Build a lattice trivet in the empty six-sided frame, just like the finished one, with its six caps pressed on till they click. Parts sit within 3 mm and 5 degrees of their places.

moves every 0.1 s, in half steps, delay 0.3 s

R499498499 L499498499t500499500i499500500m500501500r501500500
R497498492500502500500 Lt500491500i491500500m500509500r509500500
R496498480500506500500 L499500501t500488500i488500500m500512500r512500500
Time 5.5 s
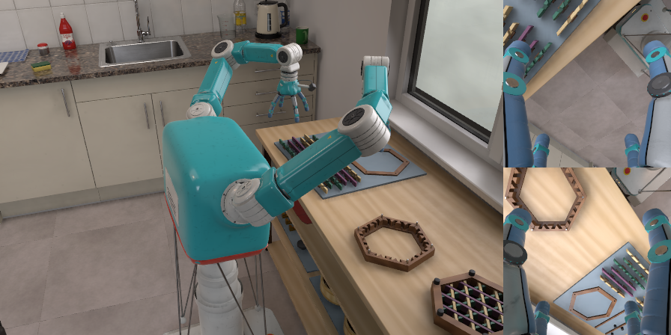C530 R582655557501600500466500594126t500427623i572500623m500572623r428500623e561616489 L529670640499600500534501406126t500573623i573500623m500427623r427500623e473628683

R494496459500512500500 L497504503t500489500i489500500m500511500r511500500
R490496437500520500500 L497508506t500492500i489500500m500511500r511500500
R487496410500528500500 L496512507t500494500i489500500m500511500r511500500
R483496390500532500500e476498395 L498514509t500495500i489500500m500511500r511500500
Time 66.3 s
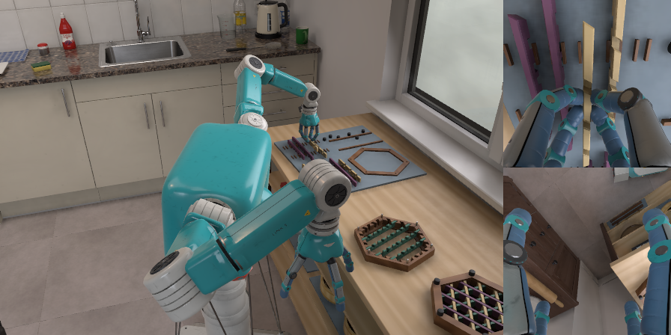C530 R527654411500600500590500543126t500427623i572500623m500572623r428500623e466634390 L556722691500600500554500584010t500512622i511500623m500488622r489500622e493639672

L526498375500572500500e527508503
L527498371501576501500e543510503
L528498374500574500500
L528498374499574501500
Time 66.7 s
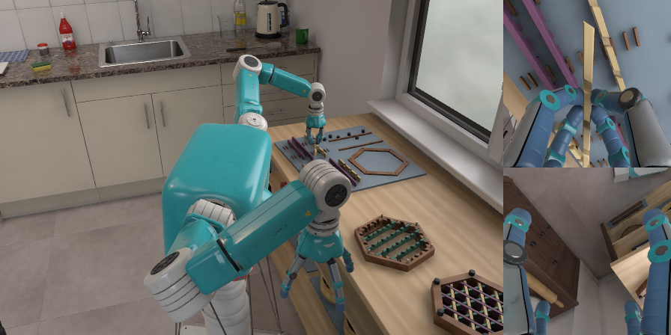C530 R527654411500600500590500543126t500427623i572500623m500572623r428500623e466634390 L562720666500600500587500549010t500512622i511500623m500488622r489500622e495640672

L527498371499574501500
L527498371499574501500
L526498370499576501500
L526496373499574499500
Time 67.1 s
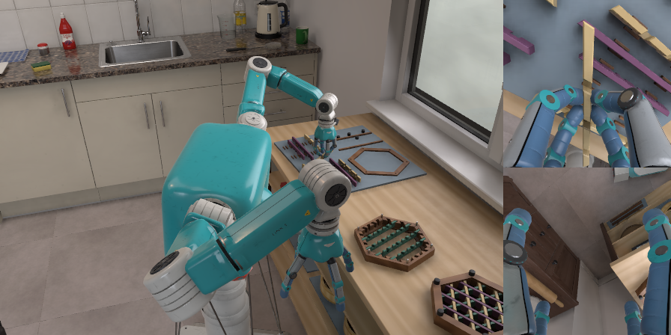C530 R527654411500600500590500543126t500427623i572500623m500572623r428500623e466634390 L568720639499600501600501495010t500512622i511500623m500488622r489500622e509643672

L528496374499574499500e605514455
L526498373499574501500e610518443
L527498371499574501500e608518431
L526498373497574500500
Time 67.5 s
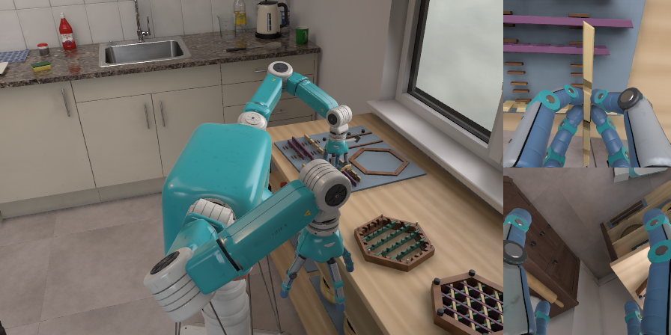C530 R527654411500600500590500543126t500427623i572500623m500572623r428500623e466635390 L574720611499600501581501442010t500512622i511500623m500488622r489500622e531647665

L526496373499576499500i482501489m500514492r516501490
L528496374499574499500
L527498371499574499500
L526498373499574499500
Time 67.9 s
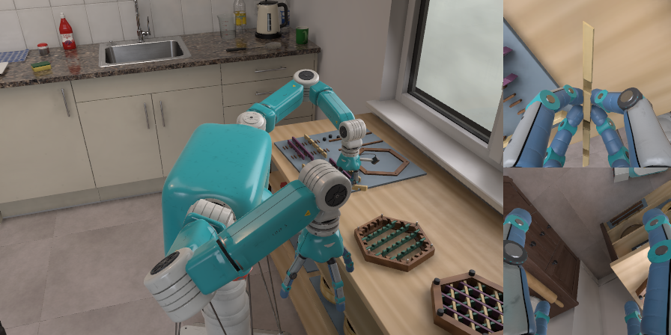C530 R527654411500600500590500543126t500427623i572500623m500572623r428500623e466635390 L580720583498600500537501407010t500512622i511500623m500488622r489500622e554651648

L526496373497574500500e552512385
L526496375497574500500e541506380
L524498387499568499500e528512391
L519498404499558499500i482501489r516501491
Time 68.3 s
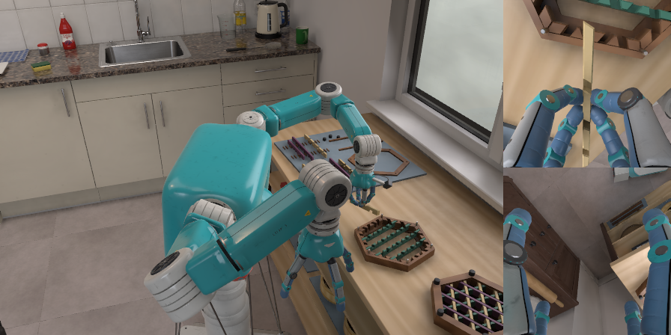C530 R527654411500600500590500543126t500427623i572500623m500572623r428500623e466634390 L586720555498600500481500402010t500512622i511500623m500488622r489500622e568655624

L513506429499542499500
L510518453499528499500
L503530476500516500500
L501530493
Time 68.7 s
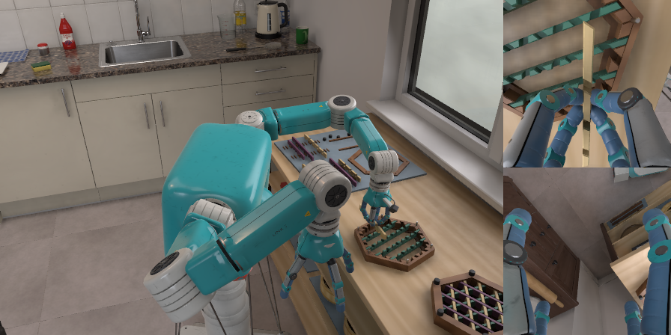C530 R527654410500600500590500543126t500427623i572500623m500572623r428500623e466634390 L591720535498600500444499417010t500512622i511500623m500488622r489500622e573658603

L499520499499500499500
L499508501
Li482501489r516501491
Li482501489r516501491
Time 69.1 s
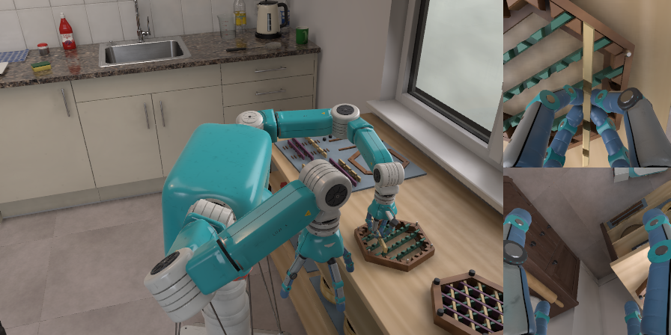C530 R527654411500600500590500543126t500427623i572500623m500572623r428500623e466634390 L592727530498600501436499423010t500512622i511500623m500488622r489500622e573662599

Li482501489r516501491
L499500501496500499500i482501489r516501491
L499506501491500498500i482501489r516501491
L499510501491498498500i482501489r516501491
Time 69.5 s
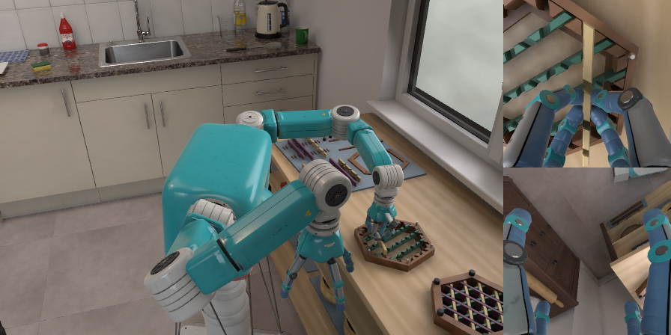C530 R527654411500600500590500543126t500427623i572500623m500572623r428500623e466634390 L592727530498600500437499423010t500512622i511500623m500488622r489500622e573662599

L500508500i482502489m501514493r516502491
L500506500499500499500i482502489r516502491
L499504501i482502489r516502491
L497502503i482502489r516502491
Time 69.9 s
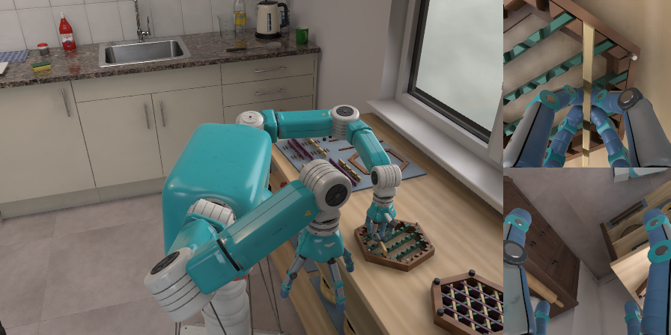C530 R527654411500600500590500543126t500427623i572500623m500572623r428500623e466634390 L592730530500600495437496422010t500512622i511500623m500488622r489500622e573663602

L497500503i482502489r516502491
L500500503503500500500i482502489r516502491
L499502501504500501500i482502489r516502491
L499504499504500501500i482502489r516502491
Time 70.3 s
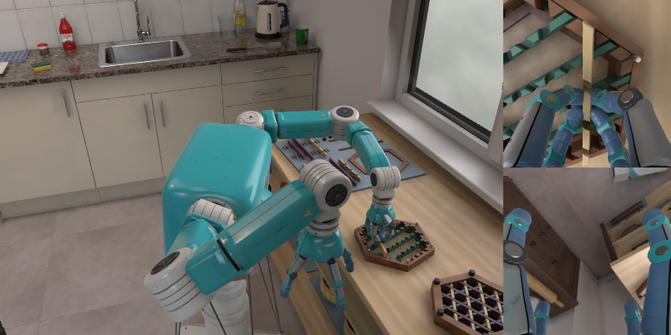C530 R527654411500600500590500543126t500427623i572500623m500572623r428500623e466634390 L592731531500600495437496422010t500512622i511500623m500488622r489500622e573664602

L499502499504500498500i482502489r516502491
L499498499503500500500i482502489r516502491
Li482502489m501514492r516502491
L500498500500500500500i482502489m501514492r516502491
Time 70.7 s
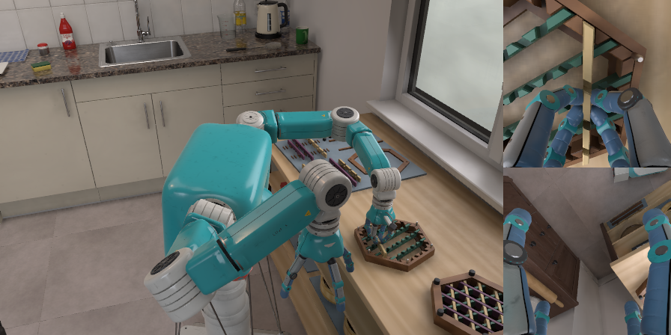C530 R527654411500600500590500543126t500427623i572500623m500572623r428500623e466634390 L592732531500600498437498422010t500512622i511500623m500488622r489500622e573664601

Li482502489m501514492r516502491
Li482502489m501514492r516502491
Li482502489m501514492r516502491
Lt500495497i491501495m500507496r508501496
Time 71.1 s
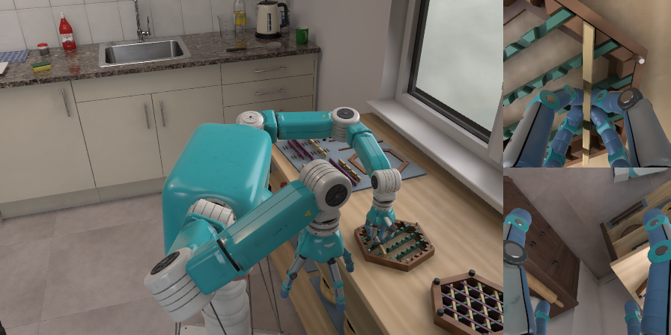C530 R527654411500600500590500543126t500427623i572500623m500572623r428500623e466634390 L592732531499600499437499422010t500512622i511500623m500488622r489500622e573664600

Lt500499500i499500500m500501500r501500500
L499496499t500501500i501500500m500499500r499500500
Lt500503500i502500500m500498500r498500500
Lt500504499i503500499m500497499r497500499
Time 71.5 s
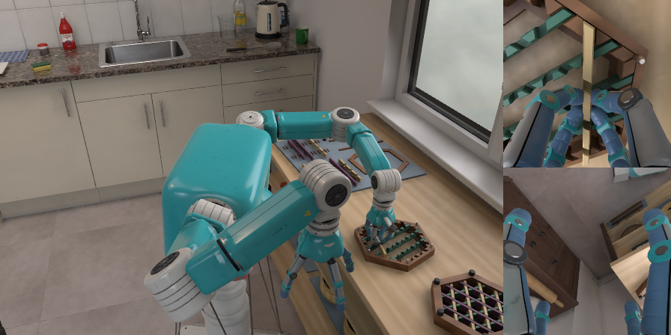C530 R527654411500600500590500543126t500427623i572500623m500572623r428500623e466634390 L592732531499600499437499422011t500512622i511500623m500488622r488500623e573664600

Lt500505500i506500500m500495500r494500500
Lt500505501i507500500m500494501r493500500
Lt500503501i505500500m500496501r495500500
Li502500500r498500500
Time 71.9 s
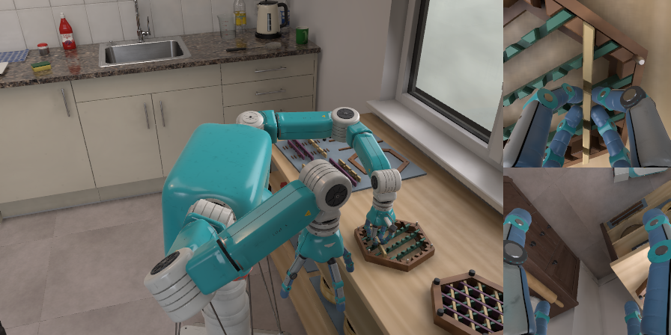C530 R527654411500600500590500543126t500427623i572500623m500572623r428500623e466634390 L592732531500600499437499422017t500516622i514500623m500485622r485500623e573664600

hold
hold
L499478501
L497460506
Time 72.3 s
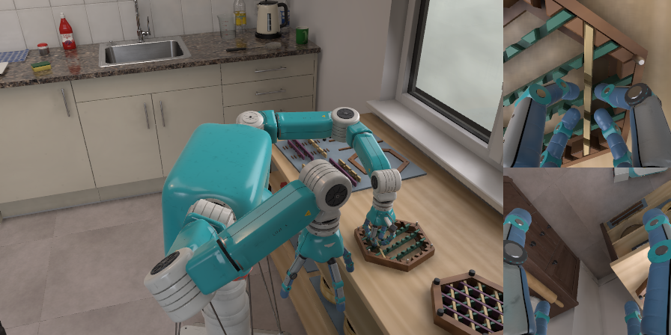C530 R527654411500600500590500543126t500427623i572500623m500572623r428500623e466634390 L592732531500600499437499422025t500519623i520500623m500481623r480500623e573664600

L492454517
L485460535500498500500
L476474559500496500500
L466490585500494500500
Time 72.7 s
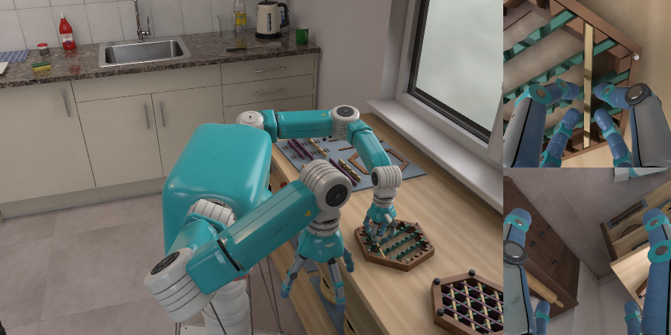C530 R527654410500600500590500543126t500427623i572500623m500572623r428500623e466634390 L591726532500600499437499422025t500519623i520500623m500481623r480500623e573661602

L459498608501492501500
L452498621501490501500
L451498626501490501500e449480619
L451498626500492500500
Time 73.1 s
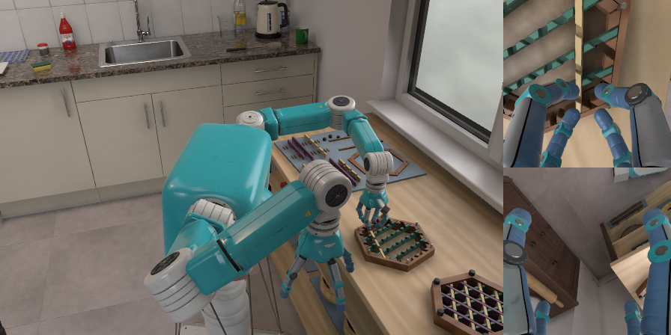C530 R527654411500600500590500543126t500427623i572500623m500572623r428500623e466634390 L585723550500600499441499420025t500519623i520500623m500481623r480500623e569657620

L450498627500492500500
L450500627501492501500
L451498626503492500500
L450498627503490500500
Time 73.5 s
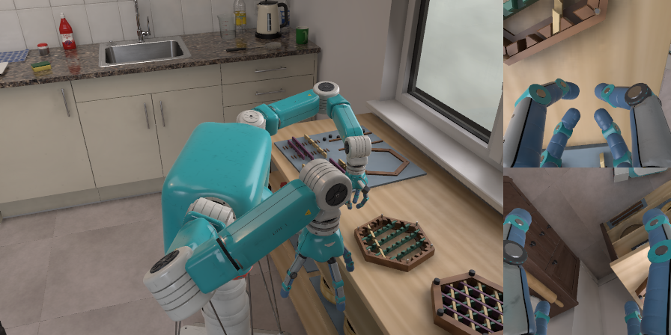C530 R527654411500600500590500543126t500427623i572500623m500572623r428500623e466634390 L575723574500600498445499416025t500519623i520500623m500481623r480500623e555653647

R497496500 L451496626501490501500
L453498624501492501500
L459498608501492501500
L464498591500494500500
